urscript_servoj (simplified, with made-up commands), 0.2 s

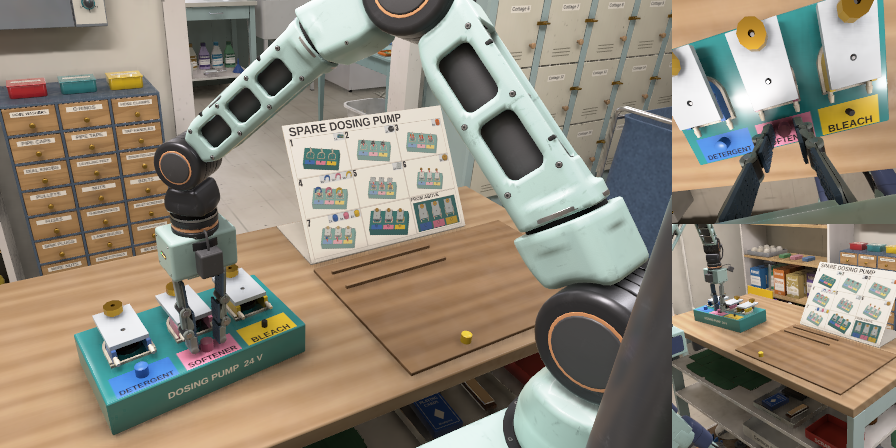R joints -13 40 24 97 -20 47 38, 477 264 91, 0 0 -100, 14 -99 -1, 31. Torso joints 345. Base. Camera -201 415 635, 78 -42 -46, -46 -89 3
servoj([-0.2253, 0.6987, 0.4156, 1.6958, -0.3540, 0.8225, 0.6591])
rq_move(197)
set_torso([0.345])
set_base([0.000, 0.000, 0.0000])

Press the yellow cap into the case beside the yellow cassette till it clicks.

servoj([-0.2173, 0.6689, 0.4236, 1.6960, -0.3386, 0.8490, 0.6559])
